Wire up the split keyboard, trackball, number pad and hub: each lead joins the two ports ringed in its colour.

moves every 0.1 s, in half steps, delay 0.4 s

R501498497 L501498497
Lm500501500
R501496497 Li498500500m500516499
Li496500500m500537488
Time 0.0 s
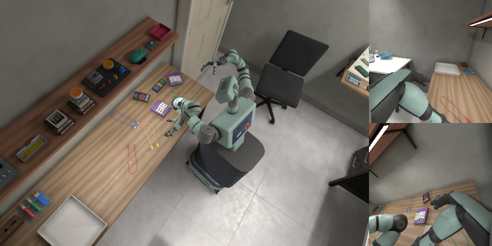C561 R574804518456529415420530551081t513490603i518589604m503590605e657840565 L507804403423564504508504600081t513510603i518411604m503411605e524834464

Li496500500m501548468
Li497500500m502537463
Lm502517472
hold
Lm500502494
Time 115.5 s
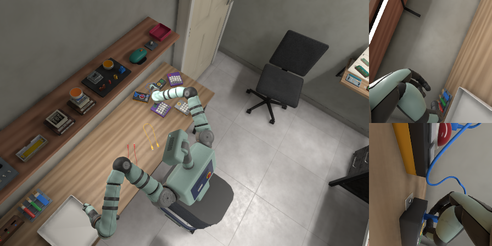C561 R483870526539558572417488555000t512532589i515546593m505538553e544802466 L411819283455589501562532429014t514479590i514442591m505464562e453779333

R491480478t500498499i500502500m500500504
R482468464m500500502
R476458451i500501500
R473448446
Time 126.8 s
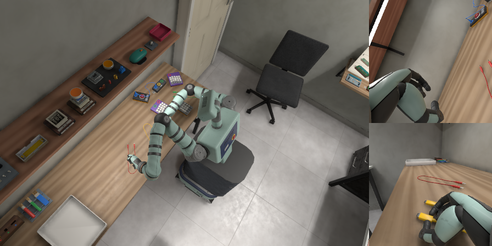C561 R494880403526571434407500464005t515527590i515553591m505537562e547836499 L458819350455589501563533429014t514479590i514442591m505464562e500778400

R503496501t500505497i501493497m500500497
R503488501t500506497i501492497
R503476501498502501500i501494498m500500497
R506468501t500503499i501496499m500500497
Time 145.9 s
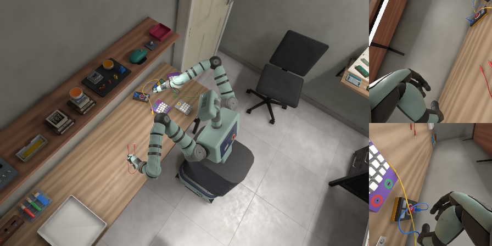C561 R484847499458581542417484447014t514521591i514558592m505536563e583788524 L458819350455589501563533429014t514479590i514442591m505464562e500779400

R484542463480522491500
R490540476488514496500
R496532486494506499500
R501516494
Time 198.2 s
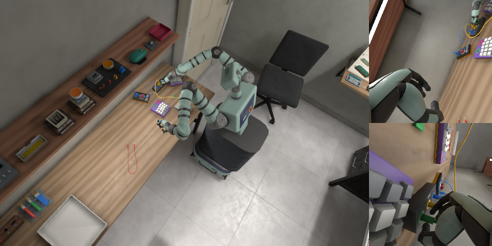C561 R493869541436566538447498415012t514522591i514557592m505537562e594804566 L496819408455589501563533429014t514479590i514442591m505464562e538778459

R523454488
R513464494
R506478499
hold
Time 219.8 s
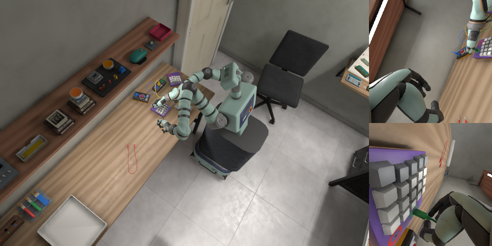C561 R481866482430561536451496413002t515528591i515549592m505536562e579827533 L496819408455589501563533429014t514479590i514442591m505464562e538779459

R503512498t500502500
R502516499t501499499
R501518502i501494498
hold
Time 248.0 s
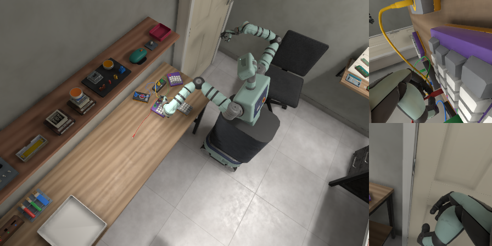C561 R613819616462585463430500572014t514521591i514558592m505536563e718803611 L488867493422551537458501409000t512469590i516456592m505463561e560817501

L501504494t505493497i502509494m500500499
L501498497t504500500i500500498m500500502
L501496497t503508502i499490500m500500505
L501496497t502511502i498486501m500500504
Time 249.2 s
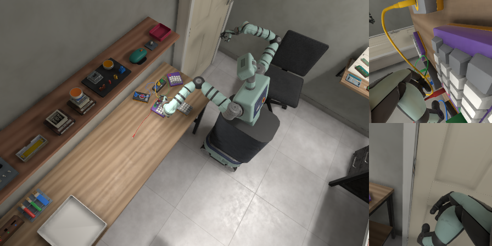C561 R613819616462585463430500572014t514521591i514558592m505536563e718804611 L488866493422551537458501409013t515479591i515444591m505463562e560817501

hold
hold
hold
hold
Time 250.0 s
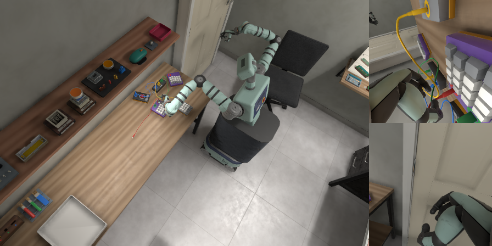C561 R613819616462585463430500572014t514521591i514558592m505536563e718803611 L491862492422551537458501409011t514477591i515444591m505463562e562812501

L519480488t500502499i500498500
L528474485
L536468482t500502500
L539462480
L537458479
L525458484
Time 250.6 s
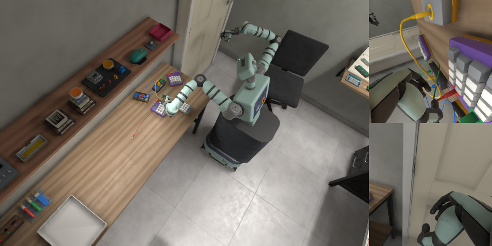C561 R613819616462585463430500572014t514521591i514558592m505536563e718803611 L493860491422551537458501409011t514477591i515444591m505463562e562810501

L514464492
L505478497
hold
hold
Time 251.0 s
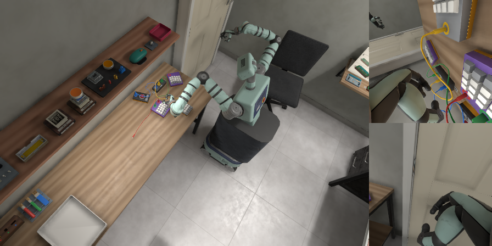C561 R613819616462585463430500572014t514521591i514558592m505536563e718803611 L501853487422551537458501409014t514479591i515442591m505463562e566802501

hold
L499478494
L495456492
L483436485
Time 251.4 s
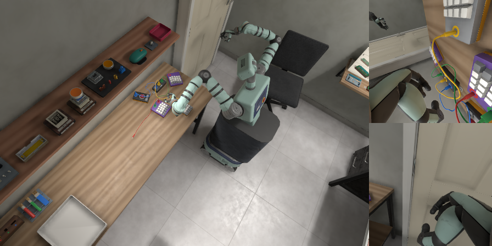C561 R613819616462585463430500572014t514521591i514558592m505536563e718803611 L502848486422551537458501409014t514479591i515442591m505463562e567798501

L472426478
L458432467
L444444460500500500500
L434460454
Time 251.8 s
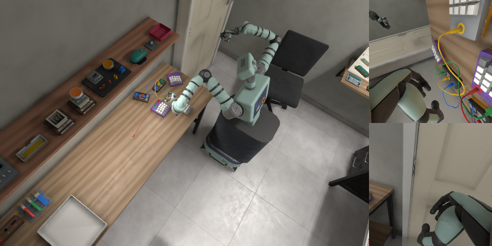C561 R613819616462585463430500572014t514521591i514558592m505536563e718803611 L501842485422551537458501409014t514479591i515442591m505463562e568796500

L433476453
L447488460
L464496473
L484496486
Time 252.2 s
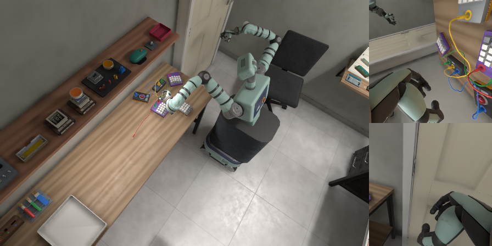C561 R613819616462585463430500572014t514521591i514558592m505536563e718803611 L491829478423552537457501410014t514479591i515442591m505463562e564791492

hold
L502496499
hold
hold
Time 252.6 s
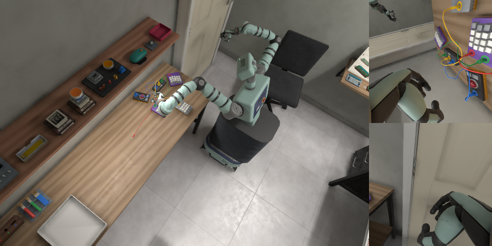C561 R613819616462585463430500572014t514521591i514558592m505536563e718803611 L480827471423552537457501410014t514479591i515442591m505463562e556793481

B500504500
L502498499 B500512500
B500521500
B500529500
B500536500
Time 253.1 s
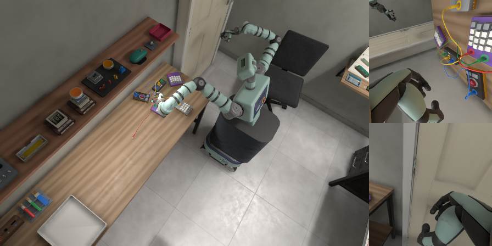C561 R613819616462585463430500572014t514521591i514558592m505536563e718803611 L480827471423551537458501409014t514479591i515442591m505463562e556793480

B501544500
B501550500
B500555500
B500560500
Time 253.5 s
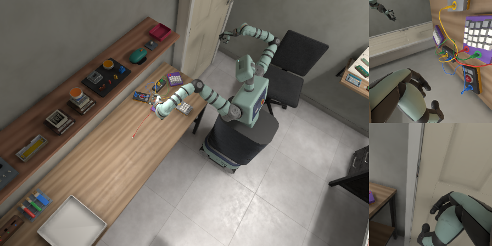C561 R608819609462585463430500572014t514521591i514558592m505536563e713803604 L475827464422551537458501409014t514479591i515442591m505463562e551794473

B501564500
B501567500
B500569500
B500569500
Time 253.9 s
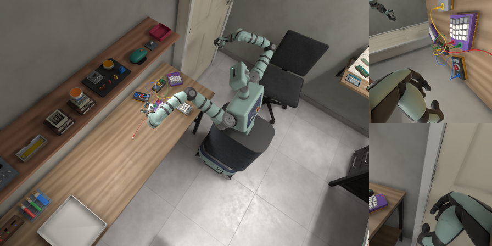C561 R596819592462585463430500572014t514521591i514558592m505536563e701804586 L463827447423551537458501409014t514479591i515442591m505463562e539794456

B501569500
B501567500
B500565500
B500561500
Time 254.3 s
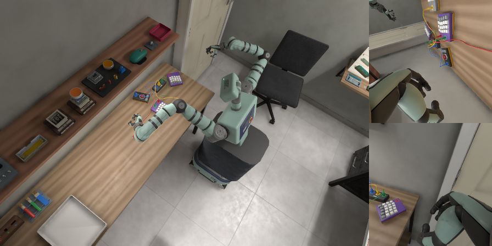C561 R579819567462585463430500572014t514521591i514558592m505536563e685803562 L446827422423551537458501409014t514479591i515442591m505463562e523794432

B501557500
B501552500
B500545500
B500538500
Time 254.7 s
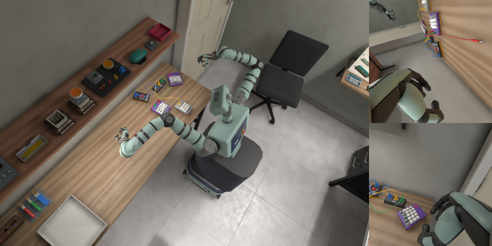C561 R562819542462585463430500572014t514521591i514558592m505536563e668803538 L429827397423551537458501409014t514479591i515442591m505463562e506793407

B500531500
B500523500
B500514500
B500506500
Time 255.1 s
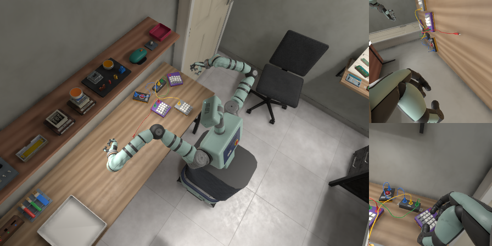C561 R549819523462585463430500572014t514521591i514558592m505536563e655803518 L416827378423552537458502409014t514479591i515442591m505463562e493793388

hold
hold
hold
hold
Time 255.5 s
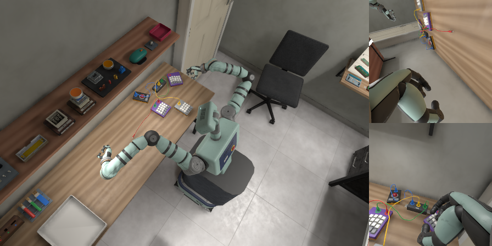C561 R543819514462585463430500572014t514521591i514558592m505536563e649803510 L410827369423551537458502409014t514479591i515442591m505463562e487793379

hold
hold
hold
R488502484494496501500
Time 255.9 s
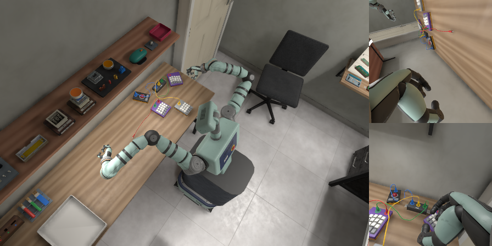C561 R543819514462585463430500572014t514521591i514558592m505536563e649803509 L411827370423551537458501409014t514479591i515442591m505463562e486793379

R470508467486492504500
R451514453478488507500
R442516442473484505500
R437512438470484505500
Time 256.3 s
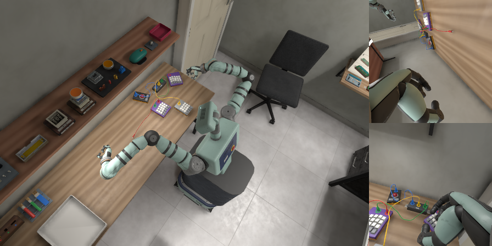C561 R543819514462585463430500572014t514521591i514558592m505536563e648803509 L410827369423551537458501409014t514479591i515442591m505463562e486793379

R436510436467484504500
R433510431469484503500
R429510429469486500500
R429510429471488499500e406520516
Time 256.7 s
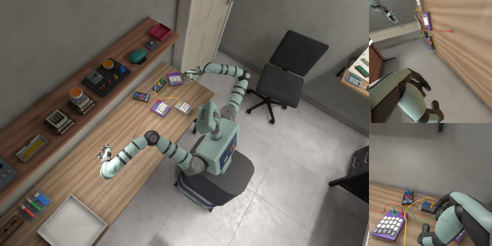C561 R533822504463577447424508564014t514521591i514558592m505536563e640805514 L410827369423551537458501409014t514479591i515442591m505463562e486794379

R428510427475488497500
R430508426481490496500
R430510426484494493500
R430512426490496495500
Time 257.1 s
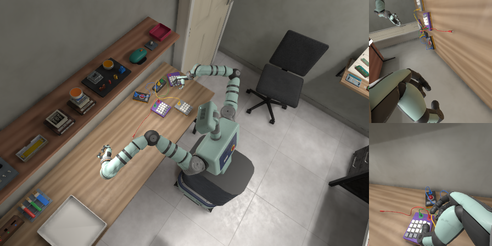C561 R518825489470561427417521552014t514521591i514558592m505536563e623810520 L410827369423551537458501409014t514479591i515442591m505463562e487793379

R430514426494498494500
R431516428501498494500
R431518428508500497500
R434524428513502501500e414490457
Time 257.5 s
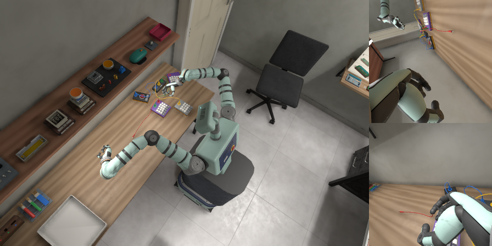C561 R503827472479549416415533540014t514521591i514558592m505536563e603813521 L410827369423551537458501409014t514479591i515442591m505463562e487793379

R435528430518502505500
R437534433521502508500
R440544434524500511500
R443552439525498517500
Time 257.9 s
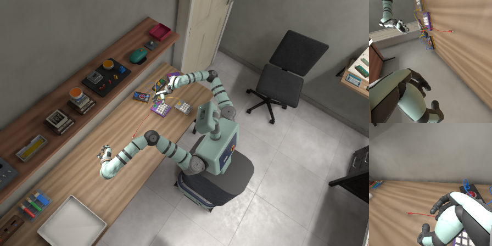C561 R487831456483550415415537538014t514521591i514558592m505536563e582814515 L410827369423551537458501409014t514479591i515442591m505463562e487793379

R449560445526498519500
R456570452524498520500
R462576458523496521500
R470582467516496518500
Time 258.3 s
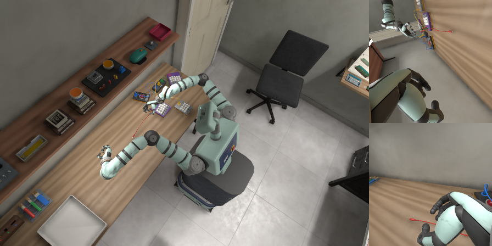C561 R472840441481561423414527542014t514521591i514558592m505536563e565813504 L410827369423551537458501409014t514479591i515442591m505463562e487793379

R479582478510498512500e476558473
R488562489
R495538496
R502516499
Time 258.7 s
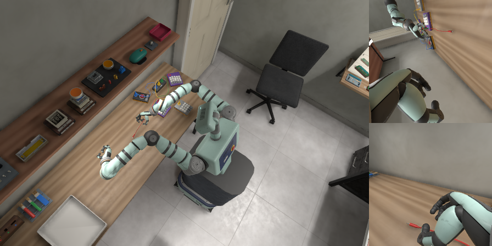C561 R461856430474570434410507542014t514521591i514558592m505536563e554820494 L410827369423551537458501409014t514479591i515442591m505463562e487793379

R503502501
hold
hold
hold
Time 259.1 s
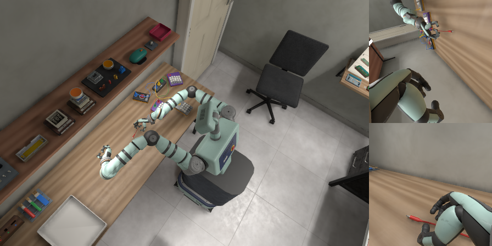C561 R457871426472572436409501541014t514521591i514558592m505536563e550830489 L410827369423551537458501409014t514479591i515442591m505463562e487793379

hold
R506496501
hold
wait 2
R495502492t500501500i500499500
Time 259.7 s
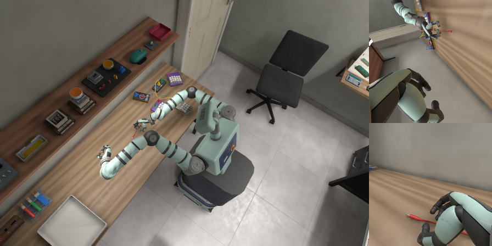C561 R457872426471572437409500542014t514521591i514558592m505536563e550831489 L410827369423551537458501409014t514479591i515442591m505463562e487793379

R487506482t500503499i500497499m500500499
R481512477t500502500i500498500m500500499
R478516476501502502500t500502499i500498499
R479520478t501504499i501496499m500500498
R483520480t500499500i500499500m500500501
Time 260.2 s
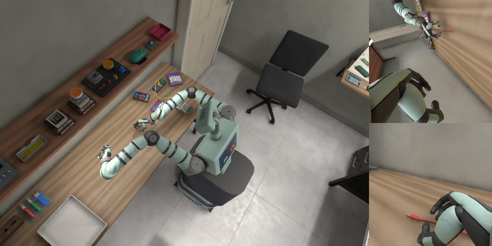C561 R457872426471572437409500542014t514521591i514558592m505536563e550831489 L410827369423551537458501409014t514479591i515442591m505463562e487793379

R489518486t500502499i500497499m500501500
R496514493t500499501i500501501m500500501
R502508499m500500501
Rt500501501i500498501
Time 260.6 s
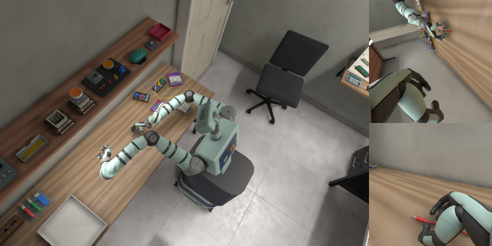C561 R452876420471572437409500542010t514524590i515555591m505536561e546834481 L410827369423551537458501409014t514479591i515442591m505463562e487793379

R504498500t500504500i500495500
hold
Rt500504500i501495500
R503500501498500501500i501495500
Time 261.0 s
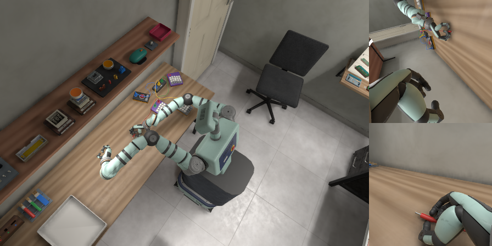C561 R450880418471572437409500542009t515524590i515554591m505536562e545837478 L410827369423551537458501409014t514479591i515442591m505463562e487793379

hold
Rt499502500i500499500
Rt499500499i500498499
R503498501498500501500t500504498i501495498m500500498
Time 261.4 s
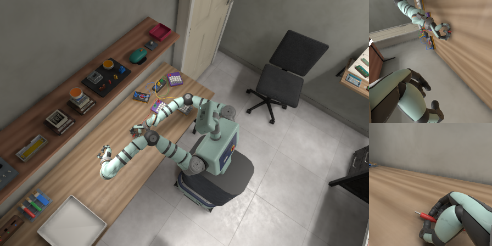C561 R450880418470572437409500542003t515528590i515550591m505536562e545837478 L410827369423551537458501409014t514479591i515442591m505463562e487793379

R503492501t500507497i501492496m500500497
R504484500t500507497i501492496
R504474500t500505498i501495498m500500497
R504466500t500503499i501497499m500500497e497476499
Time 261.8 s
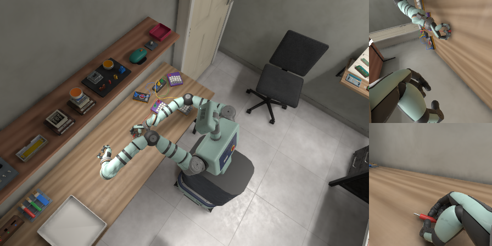C561 R450880418470571437409500542001t516529590i516548592m505536562e545838478 L410827369423551537458501409014t514479591i515442591m505463562e487793379

R504460500
R504458500m500500497
R506470501
hold
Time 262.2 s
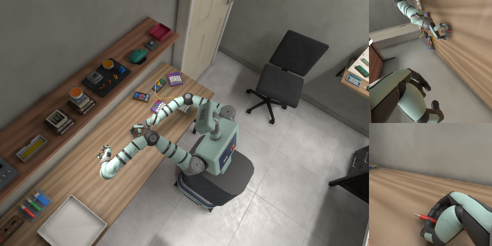C561 R449878418470571436409500542000t515529590i516545591m505536559e545836479 L410827369423551537458501409014t514479591i515442591m505463562e487793379

hold
hold
hold
hold
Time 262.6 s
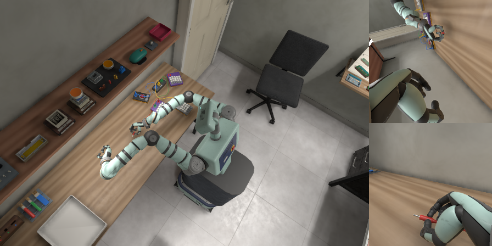C561 R450870418470571436409499542000t515529591i516546592m505536556e545831480 L410827369423551537458502409014t514479591i515442591m505463562e487793379

R503498498
hold
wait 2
R511476507t500505497i500495497m500501499
R520452516t501507497i501494497
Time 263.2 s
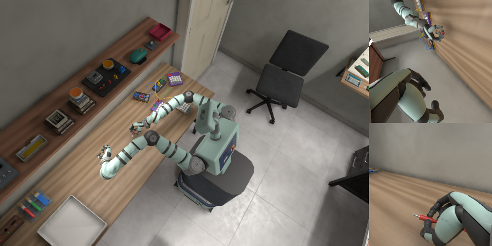C561 R450870418470571436409500542000t515529591i516546592m505536555e545831479 L410827369423551537458501409014t514479591i515442591m505463562e487793379

R534432528506496499500i501493496m500501498
R546418540512492500500e528434544
R555418546517488501500t501509496i501492496
R561422552523484502500t501511495i501491495
R564428557524482501500t502512494i502489494
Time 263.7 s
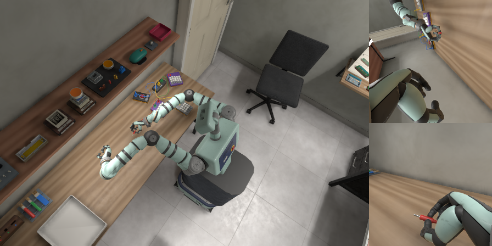C561 R451866420470571436409500542000t514529590i516545591m505537555e546828482 L410827369423551537458502409014t514479591i515442591m505463562e487793379

R566434560524482501500t502513492i500488492
R566440565524480504500t503515491i500487491
R567446569525480506500
R567452573525480506500t503515491
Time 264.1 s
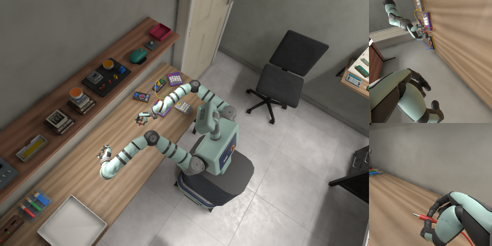C561 R462849430474578443406493535000t514529591i518545592m505538553e554814493 L410827369423551537458502409014t514479591i515442591m505463562e487793379

R566456575525478506500
R565462577526478507500e573488537
R564466580527480509500
R562470584528482511500
